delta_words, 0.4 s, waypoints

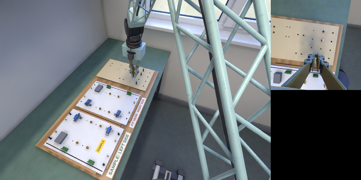R -8 648 674, 0 100 1, 92 0 -38, 6. Camera 750, 0 77 63, 100 0 0

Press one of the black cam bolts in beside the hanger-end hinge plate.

R left 127 up 4 near 68 tipaway 0 close 5
